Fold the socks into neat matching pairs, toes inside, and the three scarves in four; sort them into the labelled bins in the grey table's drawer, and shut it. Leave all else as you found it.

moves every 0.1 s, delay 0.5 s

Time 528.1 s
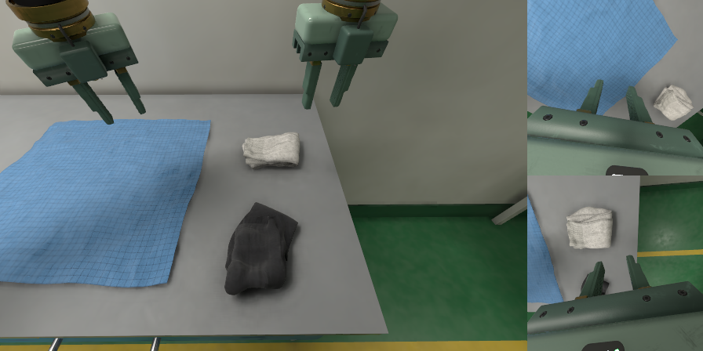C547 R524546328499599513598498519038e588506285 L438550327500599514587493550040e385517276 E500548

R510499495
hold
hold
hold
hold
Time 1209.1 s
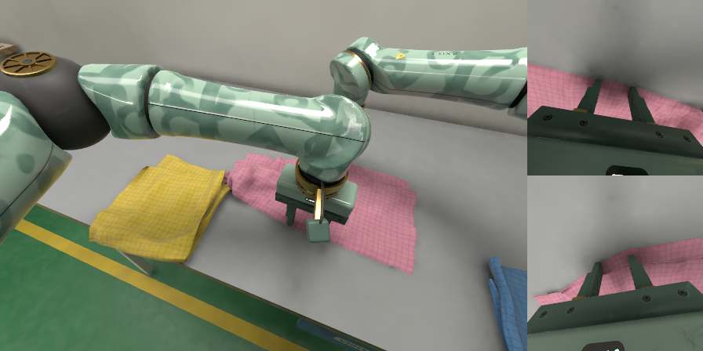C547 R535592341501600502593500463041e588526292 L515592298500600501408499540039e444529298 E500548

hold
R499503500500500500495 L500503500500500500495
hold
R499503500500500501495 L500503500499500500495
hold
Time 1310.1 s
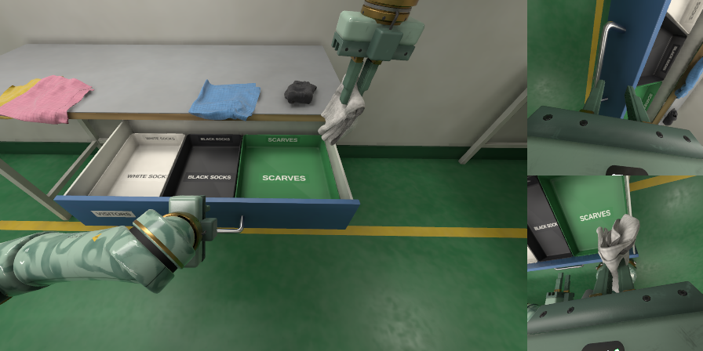C547 R537552341495600499600505503011e587505286 L465602308500577564500436577035e394575275 E500548

L491465514484500500500
L489468512485501500500
L487473510489501500500
L485476508492500500504
L482478508493500500500
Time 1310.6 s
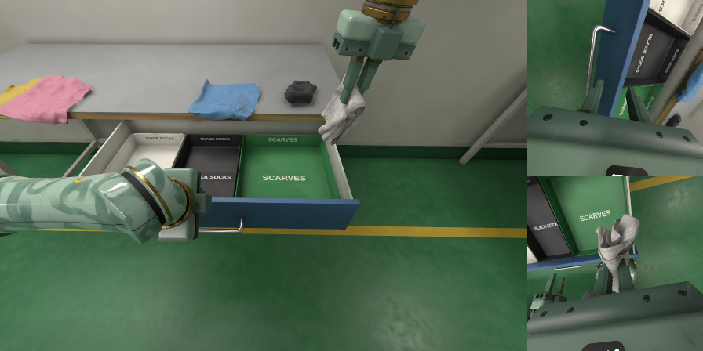C547 R537552340495600499600505503011e587505285 L462590313500588548500452588044e391553283 E500548

L479480508494500500500
L476482507495500500500
L473483506496500500503
L472485505496499501500
L471486504496499501500
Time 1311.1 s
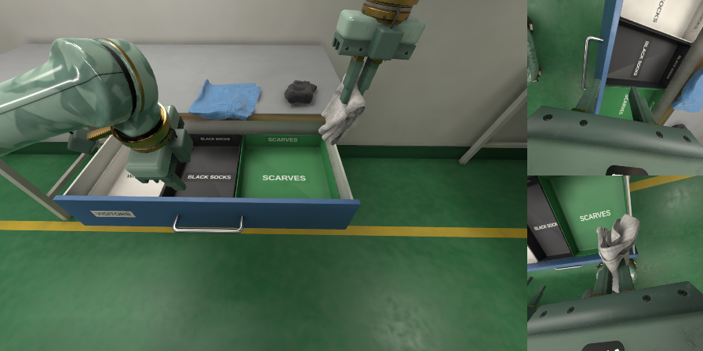C547 R537552340495600499600505503011e587505285 L455574319500596527500473596048e388540282 E500548

L471488503496500500500
L471490503496500500500e491497490
L472491502496500501500e492498491
L474492501497500501503
L476494501497500500500
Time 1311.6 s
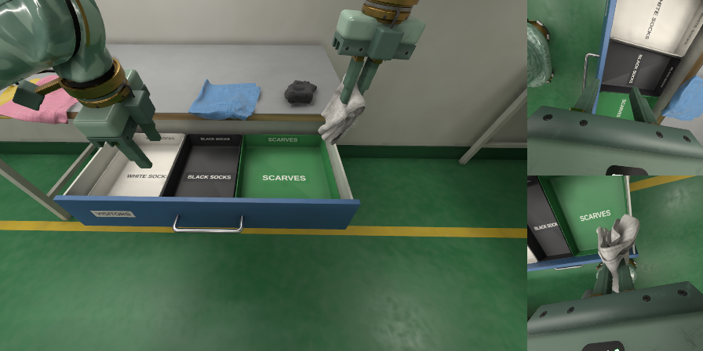C547 R537552340495600499600505503011e587505285 L441565323500598518500482598051e382534277 E500548

L479495501497500500500
L488497500
L496498499
hold
hold
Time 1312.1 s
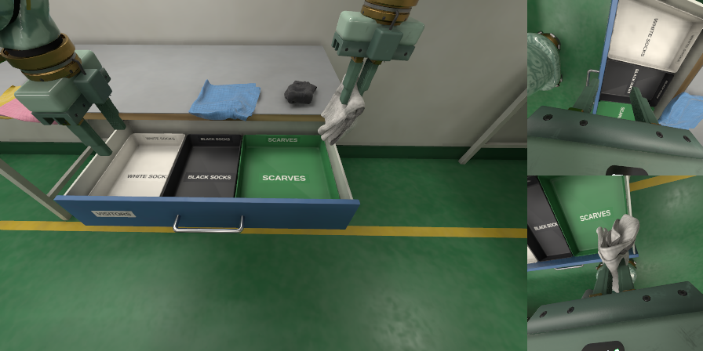C547 R537552341495600499600505503011e587505286 L425561325500599511500489599054e377533272 E500548

hold
hold
L501500499
hold
hold
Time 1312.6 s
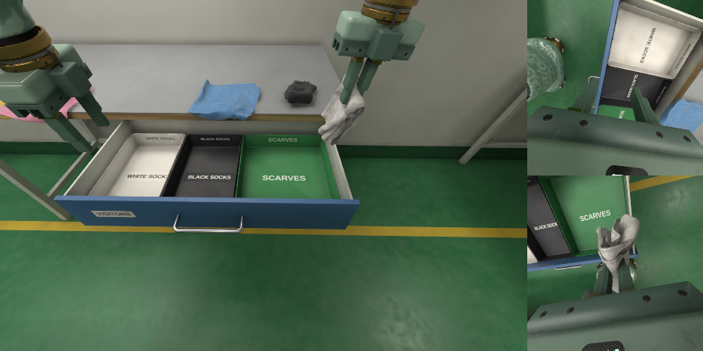C547 R537552340495600499600505503011e587505286 L421560325500600508500492600054e376532270 E500548

hold
hold
B502503500
B504507500
B505510500
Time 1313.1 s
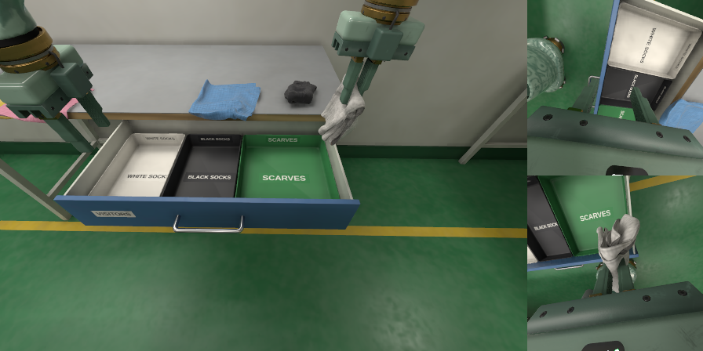C547 R537552340495600499600505503011e587505286 L421560325500600509500491600054e376533271 E500548

B507512501
B509515501
B511518501
B512521501
B513523501
B514525501
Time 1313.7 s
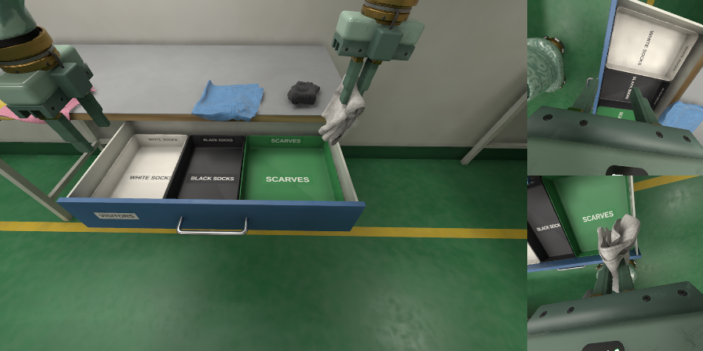C547 R537552340495600500600505503011e587505286 L421560325500600509500491600054e376533271 E500548

B515527501
B516529501
B517530501
B518531501
B518531501
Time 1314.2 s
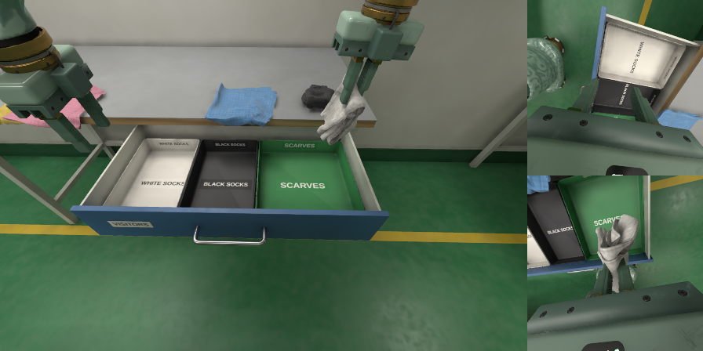C547 R537552341495600500600505503011e587505286 L421560325500600509500491600054e376533271 E500548

B518531501
B518531501
B517531501
B517530502
B517529502
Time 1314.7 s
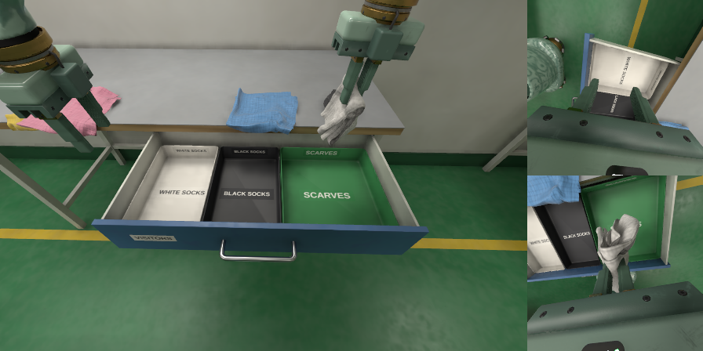C547 R537552340495600499600505503011e587505286 L421560325500600509500491600054e376533270 E500548

B516528501
B515526501
B514524501
B512522501
B511520500
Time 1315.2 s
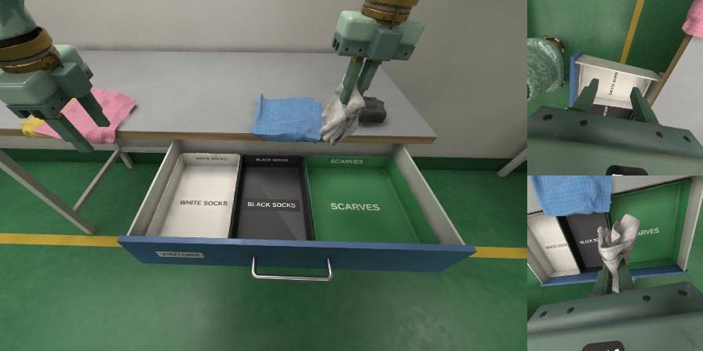C547 R537552340495600500600505503011e587505286 L421560325500600509500491600054e376533271 E500548

B509517500
B508514501
B506510501
B504507500
B503505500
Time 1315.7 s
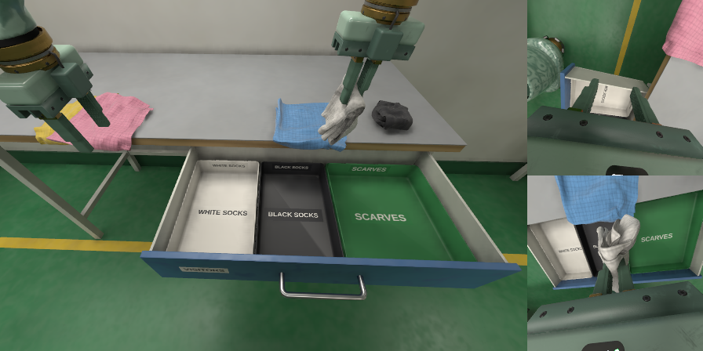C547 R537552340495600499600505503011e587505286 L421560325500600509500491600054e376533271 E500548

hold
hold
hold
hold
hold
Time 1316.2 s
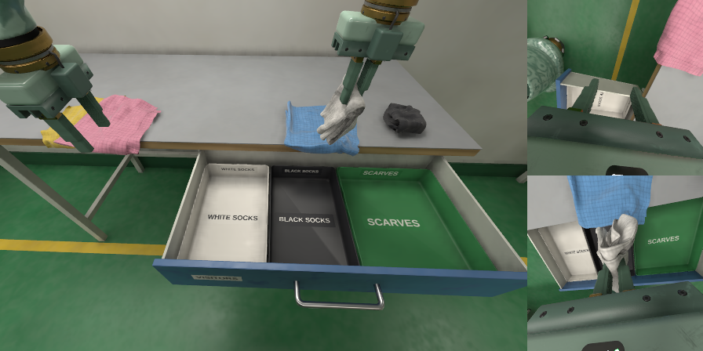C547 R537552340495600499600505503011e587505286 L421560325500600509500491600054e376533271 E500548

hold
hold
hold
hold
R496500499500503500500
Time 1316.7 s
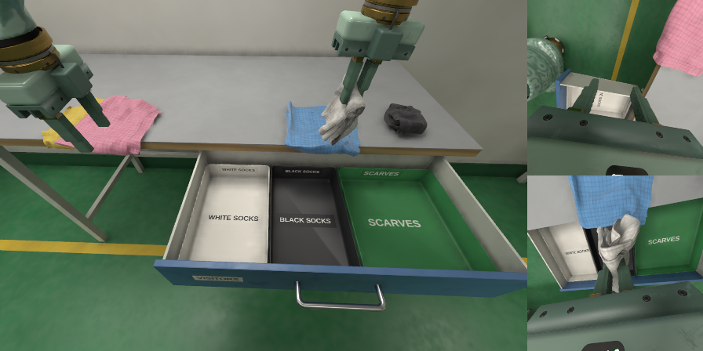C547 R537552340495600499600505503011e587505286 L421560325500600509500491600054e376533271 E500548

R492500499500506500500
R489500499500508499500
R488501499500508499500
R488502500500509499500
R487502500500510500500
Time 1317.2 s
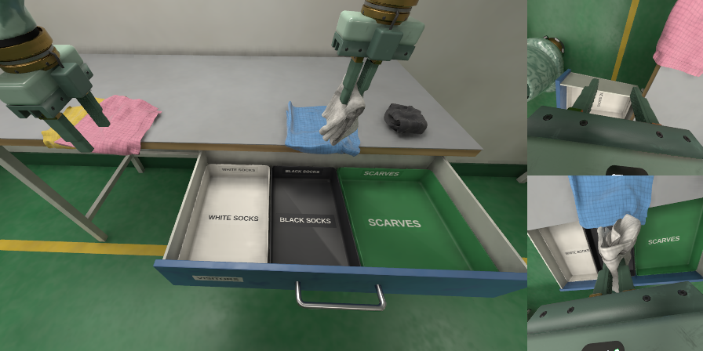C547 R536552340495600500600505501011e586505286 L421560325500600509500491600054e376533271 E500548

R486502499500511500500
R485503499500511499500
R484504499500512499500
R484504499500513500500
R483505499500513500500
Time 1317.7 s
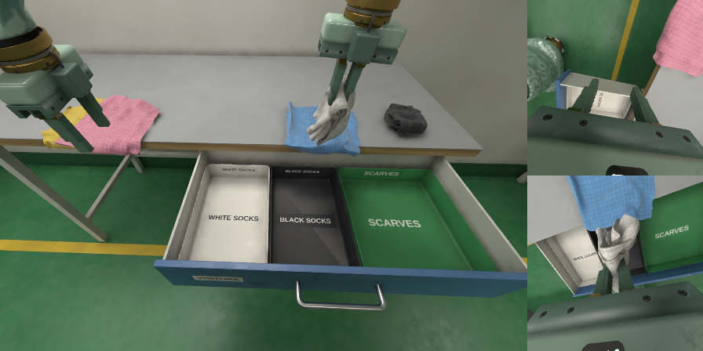C547 R529553341496600501599504485011e582506288 L421560325500600509500491600054e376532271 E500548

R483505499500513499500
R482506499500513499500
R482506500500514500500
R482506500500515500500
R482507499500515499500
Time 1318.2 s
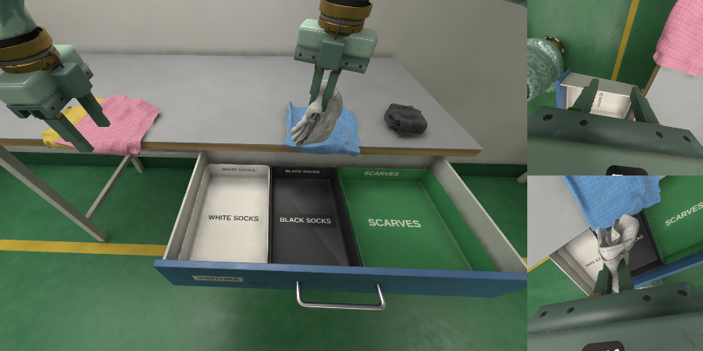C547 R521556341497600502593503463010e576507290 L421560325500600509500491600054e376533271 E500548

R482508499500515499500
R482508499500514500500
R482508499500514500500
R482508499500515500500
R482509499500515501500
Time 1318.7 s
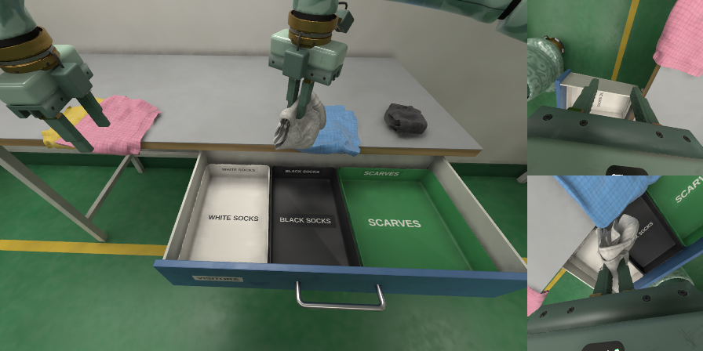C547 R511560341499600503579502439010e568509293 L421560325500600509500491600054e376532271 E500548

R482510499500515501500
R483511499500514501500
R483511499501514501500
R483512499501514500500
R484512499500513500500
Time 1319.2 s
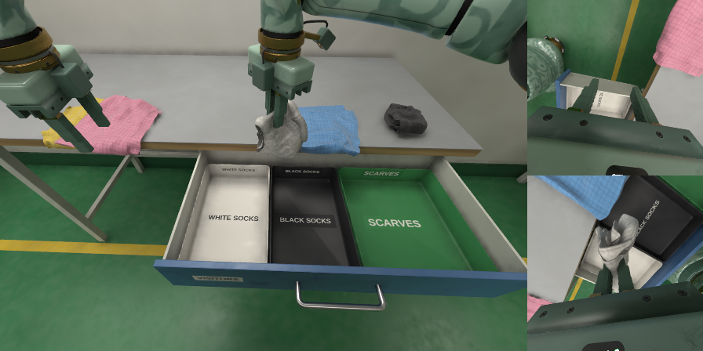C547 R500565340500600504560503420010e559513295 L421560325500600509500491600054e376533271 E500548

R485513499500513501500
R485513499501513501500
R486512500501512501500
R487512499500512500500
R488511499500511500500
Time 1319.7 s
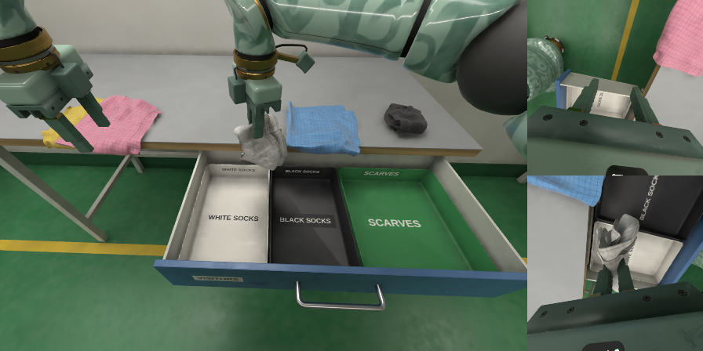C547 R491572340500600505537505407010e551518296 L421560325500600509500491600054e376533271 E500548

R488511499500510501500
R489510499501510501500
R490510499501509500500
R491509499500508500500
R493507499500507501500
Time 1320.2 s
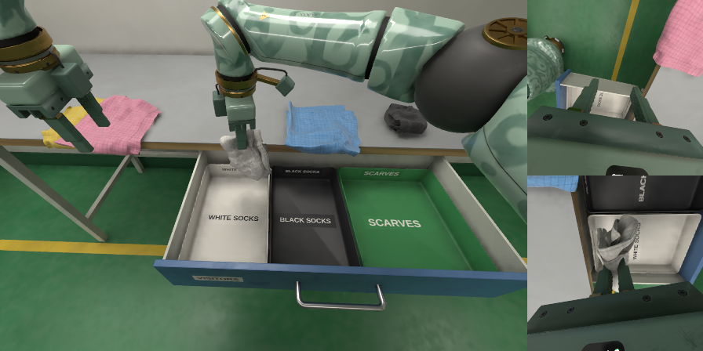C547 R483579340500600506515506401010e544523296 L421560325500600509500491600054e376532271 E500548

R496504499500504501500
hold
hold
hold
hold
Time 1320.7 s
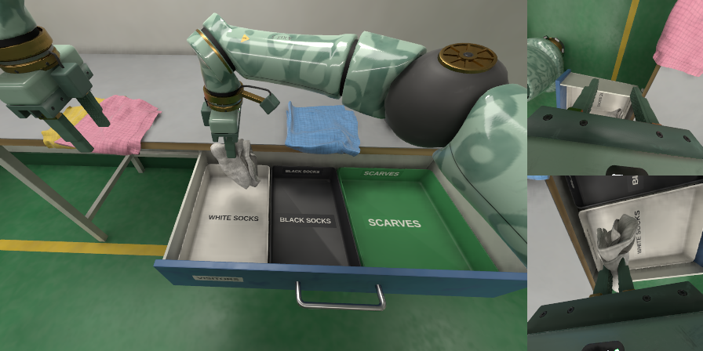C547 R478584340500600507499507400010e539527296 L421560325500600509500491600054e376532271 E500548

hold
hold
hold
hold
hold
